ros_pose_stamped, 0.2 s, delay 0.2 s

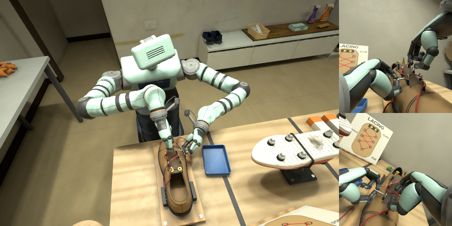R 679 4 127, 26 23 -94, 96 -18 22, 6, tips 14 26 90, 15 53 91, 5 36 62. L 696 39 94, 35 -82 -46, -85 -6 -53, 0, tips 14 -32 90, 16 -44 91, 6 -36 56. Base. Camera 1032 -52 705, -67 10 -74, 21 98 -6
right_pose: {position: {x: 0.6790, y: 0.0045, z: 0.1268}, orientation: {x: -0.747, y: -0.641, z: -0.176, w: 0.004}}
right_gripper: {position: 0.0057}
right_thumb: {thumb_x: 0.0143, thumb_y: 0.0261, thumb_z: 0.0902}
right_index: {index_x: 0.0149, index_y: 0.0527, index_z: 0.0913}
right_middle: {middle_x: 0.0052, middle_y: 0.0362, middle_z: 0.0618}
left_pose: {position: {x: 0.6961, y: 0.0391, z: 0.0939}, orientation: {x: 0.530, y: -0.671, z: 0.502, w: 0.134}}
left_gripper: {position: 0.0000}
left_thumb: {thumb_x: 0.0143, thumb_y: -0.0316, thumb_z: 0.0898}
left_index: {index_x: 0.0158, index_y: -0.0443, index_z: 0.0914}
left_middle: {middle_x: 0.0055, middle_y: -0.0364, middle_z: 0.0560}
base: {forward: 0.0000, left: 0.0000, turn_left: 0.000}

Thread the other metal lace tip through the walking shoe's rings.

right_pose: {position: {x: 0.6807, y: -0.0038, z: 0.1121}, orientation: {x: -0.700, y: -0.655, z: -0.285, w: 0.027}}
right_gripper: {position: 0.0060}
right_thumb: {thumb_x: 0.0143, thumb_y: 0.0258, thumb_z: 0.0902}
right_index: {index_x: 0.0155, index_y: 0.0531, index_z: 0.0913}
right_middle: {middle_x: 0.0052, middle_y: 0.0363, middle_z: 0.0619}
left_pose: {position: {x: 0.6963, y: 0.0385, z: 0.0940}, orientation: {x: 0.530, y: -0.671, z: 0.502, w: 0.134}}
left_thumb: {thumb_x: 0.0146, thumb_y: -0.0335, thumb_z: 0.0893}
left_index: {index_x: 0.0161, index_y: -0.0422, index_z: 0.0905}
left_middle: {middle_x: 0.0054, middle_y: -0.0364, middle_z: 0.0564}
base: {forward: 0.0000, left: 0.0000, turn_left: -0.001}
